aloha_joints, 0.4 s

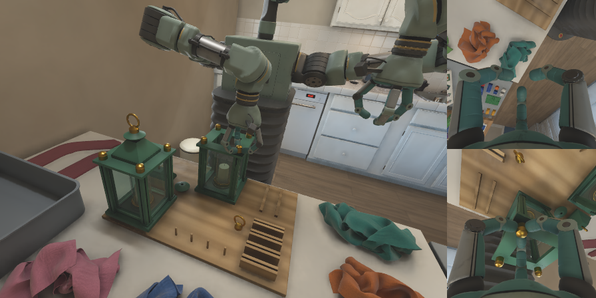R joints 105 4 -102 99 -104 92 -23, 422 58 209, 0 -1 -100, -4 -100 1, 15, tips 0 -16 132, 14 8 132, -14 8 132. L joints 137 68 -112 115 -112 129 -124, 369 371 361, 0 0 -100, -56 -83 0, 29, tips 0 23 133, 19 -11 133, -20 -11 133. Torso joints 391. Base. Camera 963 185 530, -83 -27 -50, -36 93 9
[2.388, 1.184, -1.957, 2.008, -1.949, 2.246, -2.162, 0.20, 0.000, 0.023, 0.133, 0.019, -0.011, 0.133, -0.020, -0.011, 0.133, 1.833, 0.077, -1.788, 1.733, -1.821, 1.608, -0.405, 0.11, 0.000, -0.016, 0.132, 0.014, 0.008, 0.132, -0.014, 0.008, 0.132, 0.391, 0.000, 0.000, 0.000]

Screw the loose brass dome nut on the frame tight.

[2.385, 1.184, -1.956, 2.010, -1.949, 2.244, -2.159, 0.20, 0.000, 0.023, 0.133, 0.019, -0.011, 0.133, -0.020, -0.011, 0.133, 1.769, 0.094, -1.710, 1.738, -1.918, 1.706, 0.573, 0.00, 0.000, -0.011, 0.129, 0.007, 0.004, 0.128, -0.007, 0.003, 0.128, 0.392, 0.000, 0.000, 0.000]
